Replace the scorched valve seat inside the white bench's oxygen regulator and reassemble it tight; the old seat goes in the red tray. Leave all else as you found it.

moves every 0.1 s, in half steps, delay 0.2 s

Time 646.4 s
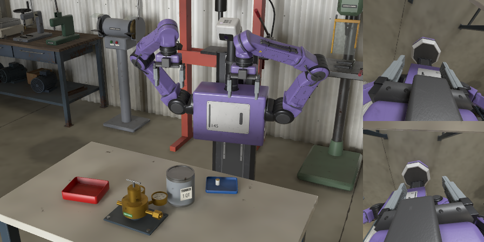C523 R485637660500600500404500527094e452624726 L557646648500600500404500527094e632623668

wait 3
Re492496498 Le504494495
R500502500e485494497 L500502500e507490492
Re479492496 Le509486488
Re477490497 Le511484487
Re476488495 Le511480487
Re474484494 Le513476486
Re471482493 Le514474483
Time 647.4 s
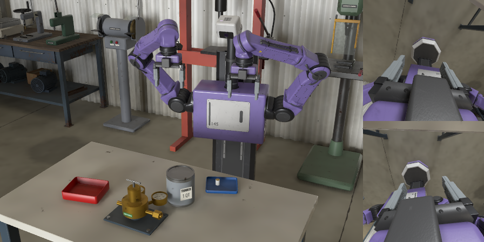C523 R485638660500600500404500527094e449622725 L557646648500600500404500527094e633620666

Re469480494 Le514470481
Re469478494 Le516468480
Re469476494 Le514466481
Re469476494 Le514464481
Re472474495 Le514464481
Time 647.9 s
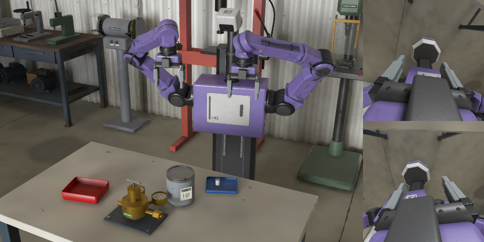C523 R485637660500600500404500527094e443619724 L557646648500600500404500527094e636615663

Re472474495 Le513464482
Re475474496 Le513464482
Re475474496 Le511464482
Re477472497 Le511462482
Re477472497 Le509462483
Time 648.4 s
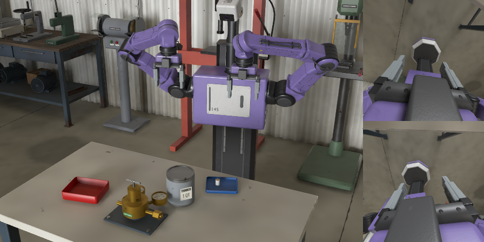C523 R485638660500600500404500527094e438614723 L557646648500600500404500527094e638608659

Re479472496 Le509462483
Re479472496 Le507462484
Re482470496 Le506462483
Re482470496 Le506462483
Re482470496 Le505462484
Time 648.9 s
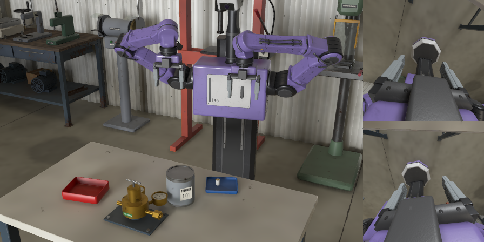C523 R485638660500600500404500527094e434608722 L557646648500600500404500527094e640601656

Re482470496 Le505460484
R500498500e486472496 L500498500e504464486
Re489476497 Le503470489
Re493482499 Le502478492
Re495486498 Le502482495
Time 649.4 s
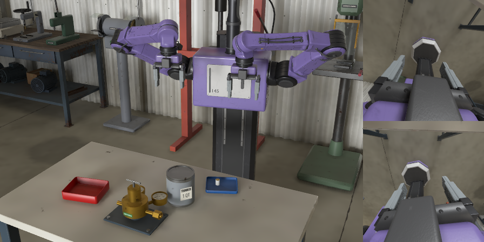C523 R485638660500600500404500527094e431603722 L557646648500600500404500527094e640593653

hold
Re497492499 Le501490497
R500498500
hold
hold
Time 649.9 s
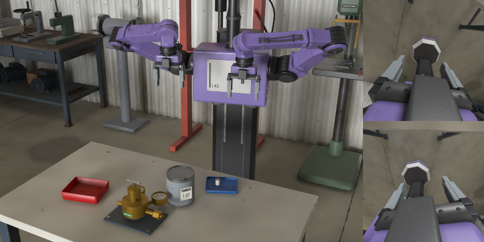C523 R485638660500600500404500527094e430601722 L557646648500600500404500527094e640591652

hold
hold
B505500500
B514500500
B527500501
B538500501
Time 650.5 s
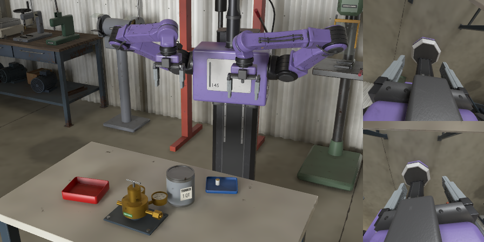C523 R484637660500600500404500527094e430601720 L556646647500600500404500527094e640591650

B549500502
B557500502
B564500503
B569500503
B572500503
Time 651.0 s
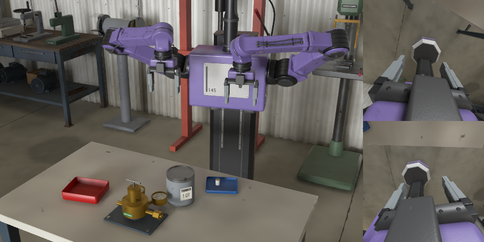C523 R479637637500600500404500526094e423601695 L551646625500600500404500527094e634591627

B572500502
B570500502
B567500502
B562500502
B555500502
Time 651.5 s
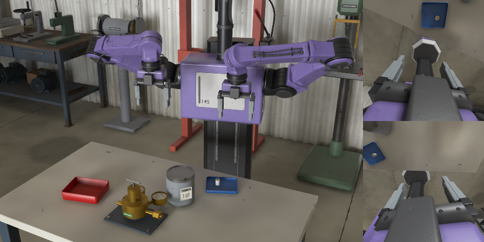C523 R470637602500600500403500526094e414601660 L542646590500600500403500526094e625591593

B545500502
B535500502
B523500501
B511500500
hold
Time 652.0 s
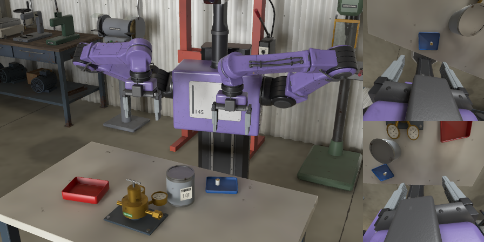C523 R464638578500600500403500525094e409601638 L536646567500600500403500525094e620591573

hold
hold
hold
hold
hold
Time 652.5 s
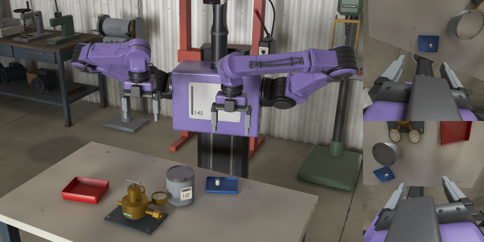C523 R464637578500600500403500525094e408601638 L536646567500600500403500525094e620591572

hold
R500500500500510500500
R501502493500520500500
R498506485500534500500
R499508478500542500500
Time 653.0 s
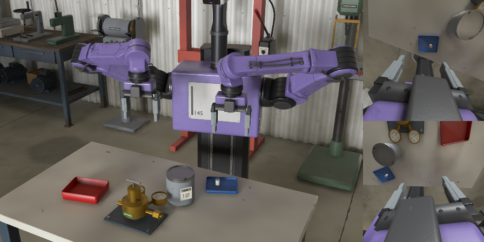C523 R464637578500600500404500527094e409600638 L536646566500600500403500525094e620591572

R499510469500548500500
R498512460500552500500
R498516451500552500500e514490472
R496520443500554500500e515492466
R496524436500552500500e517494461
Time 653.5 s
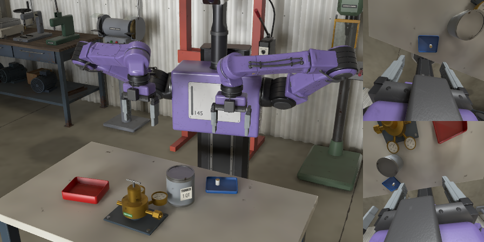C523 R464639572500600500415500553094e411597635 L536646566500600500403500525094e620591572

R497526433500552500500e523490460
R496526431498552501500e525492459
R495524429498552501469e527492458
R495524429498554501500e527494458
R497524429498552501500
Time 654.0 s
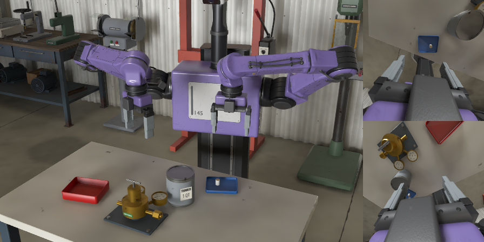C523 R463644560500600501439499579094e415596627 L536646566500600500403500525094e620591572

R497526429497552499500
R497526429497552499500
R495524429497552499500
R495524429500554500500e535500453
R495524429500554500500
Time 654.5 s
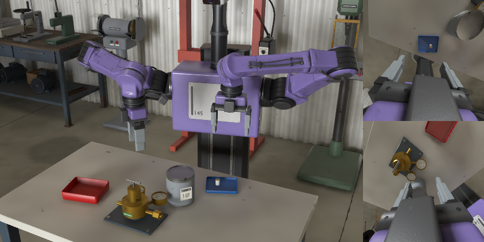C523 R462649545500600500473500596063e421594619 L536646566500600500403500525094e620591572

R497524429500552500500
R498526430498552501500
R497524433498552501500
R497526442498552501500
R498528451497552499500e543496467
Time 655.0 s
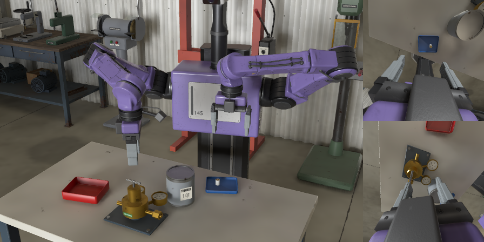C523 R461653533500600501504499600063e429595609 L536646566500600500403500525094e620591572

R498532464498552501500e545486477
R499530478498552501500e546474488
R499526487500546500500e544472494
R499518494499540498500e538470499
R499512498499526498500e531476501
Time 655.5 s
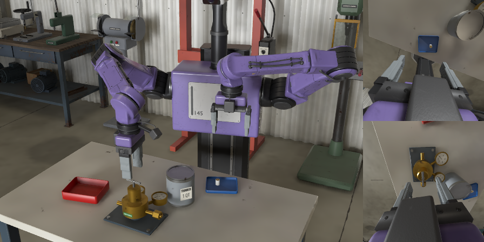C523 R461659525500600501538500592063e438592605 L536646566500600500403500525094e620591572

Re522482502
R500504500
hold
hold
hold
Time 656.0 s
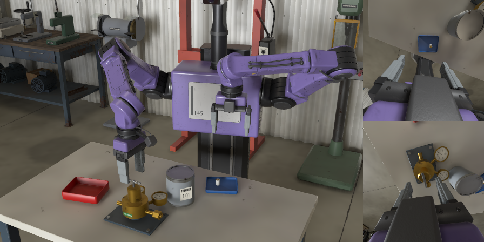C523 R461661524501600500551500586063e442589605 L536646566500600500403500525094e620591572

R502510503
R501524506e507496501
R501550506e518496495
R502570503e525498488
R501582502
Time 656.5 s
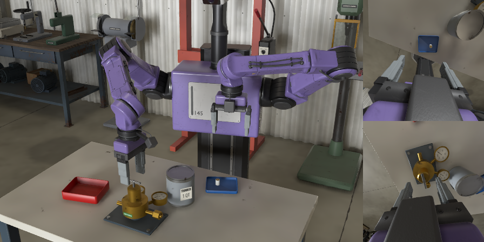C523 R461664525501600500551500586063e443589605 L536646566500600500403500525094e620591572

R501580502
R498562501
R498540501
R500520500
hold
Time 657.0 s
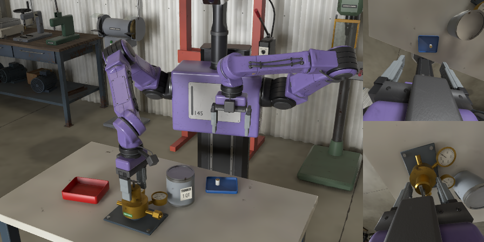C523 R461677525501600500551500586063e445591601 L536646566500600500403500525094e620591572

hold
R500500500500500500460
R500500500500500500460
R500500500500500500460
R501500502500500500490
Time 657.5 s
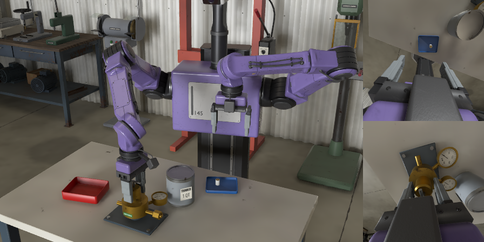C523 R461679525500600500551500586039e446591601 L536646566500600500403500525094e620591572

R501500502500500500490
R501500502500500500490
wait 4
R501500502500458500500
R501500502500414500500e470518500
R501500502500372500500
R501500502500352500500e453534501
R501500502500348500490
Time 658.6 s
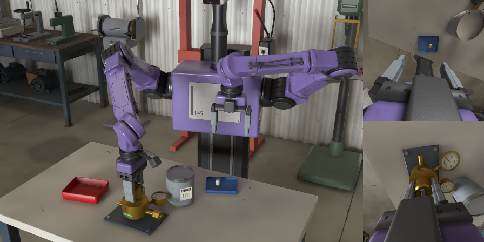C523 R461679525500600500523500597039e443593601 L536646566500600500403500525094e620591572

R501500502498346501490e454540500
R498500501498344501490
R498500501498346501500e459542500
R498498501498344501500
R500498500498346501500e463544500
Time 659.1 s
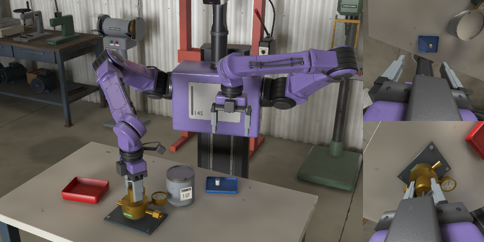C523 R461679525500600500433500574039e435599601 L536646566500600500403500525094e620591572

R500498500498350501500
R500498500498352501500
R500500500500352500500e475540500
R502500499499352498500
R502500499499350498500
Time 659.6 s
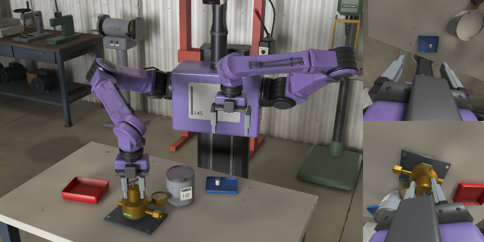C523 R461679525500600501401500483039e429607601 L536646566500600500403500525094e620591572

R502500499499350498500e481540499
R502500499499350498500
R503500501499352498500e483544498
R503500501499352498500
R503500501500352500500
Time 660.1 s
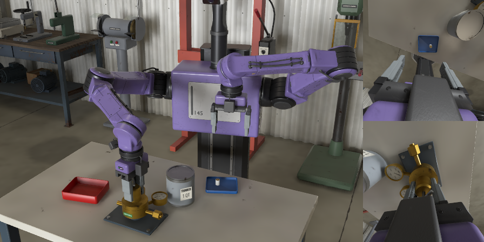C523 R461678525500600500460500408039e426614601 L536646566500600500403500525094e620591572

R503500501500350500500e491540496
R503500501500350500500
R504500503500352500500
R504500503502352499500e495536498
R504500503502352499500
